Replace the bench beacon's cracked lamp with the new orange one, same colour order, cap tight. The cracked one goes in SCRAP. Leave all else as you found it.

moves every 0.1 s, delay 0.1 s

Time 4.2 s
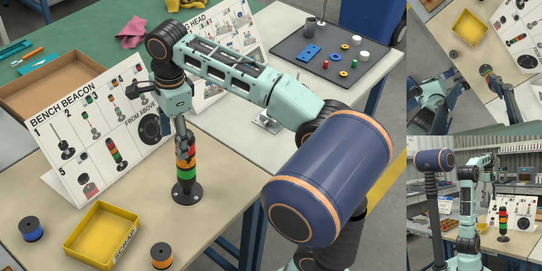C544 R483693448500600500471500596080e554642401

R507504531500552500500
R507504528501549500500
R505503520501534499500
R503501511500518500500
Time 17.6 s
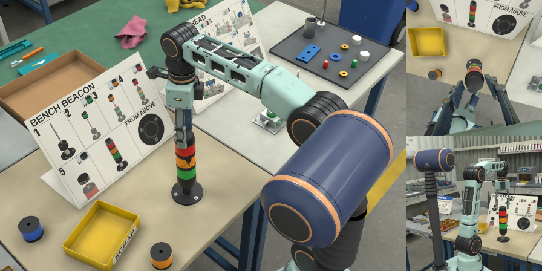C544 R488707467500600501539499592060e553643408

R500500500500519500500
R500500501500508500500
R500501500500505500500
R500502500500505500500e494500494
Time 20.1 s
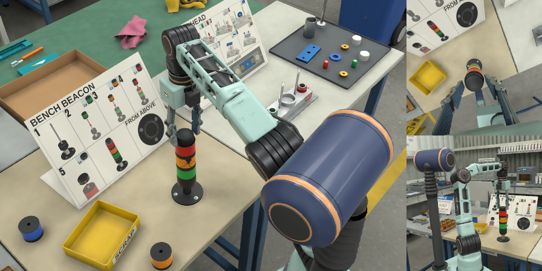C544 R488707467500600500580500560057e533648391

hold
hold
hold
R500500500500490500500
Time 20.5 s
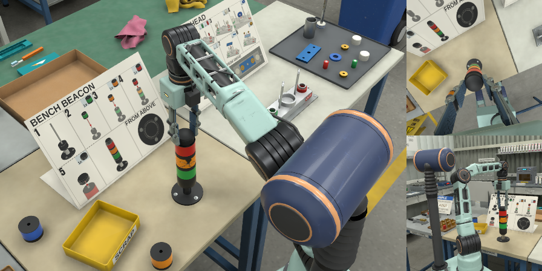C544 R488707467500600500580500560046e533648391

R500500500500469500500
R500500500500453500500
R500499500500448500500
R500499500500448500500
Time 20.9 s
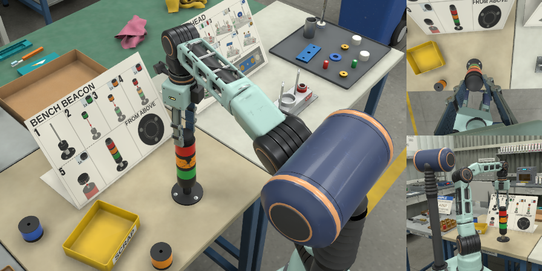C544 R488707467500600500531500595046e538646394

R500499500500447500500
R500499500500448500500
R500499500500448500500
R500499500500447500500
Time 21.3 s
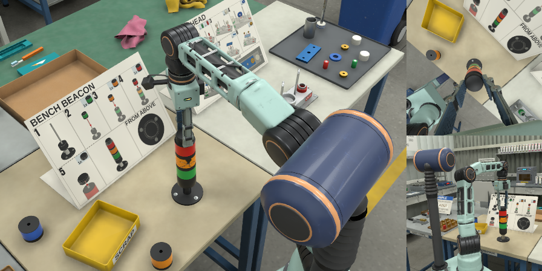C544 R488707467500600500454500589046e542645397

R500499500500447500500
R500499500500448500500e504499501
R500499500500448500500
R500498500500447500500
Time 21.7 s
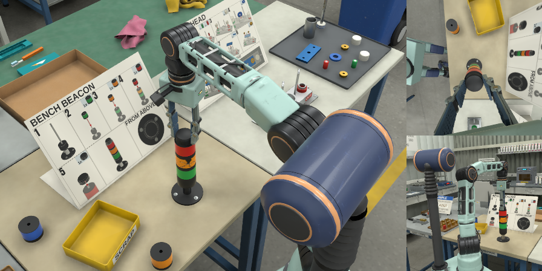C544 R488707467500600500404500528046e544644399

R500498500500448500500
R500498500500448500500
R500498500500447500500
R500498500500447500500
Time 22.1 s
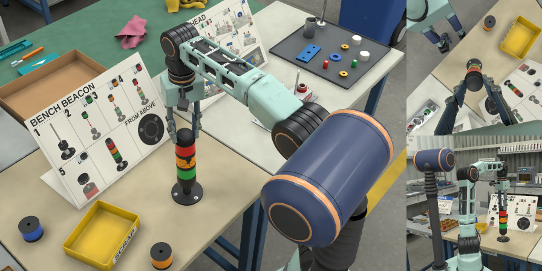C544 R488707467500600500409500460046e546644400

R500498500500447500500
R500498500500448500500
R500498500500448500500
R500498500500447500500e499501500
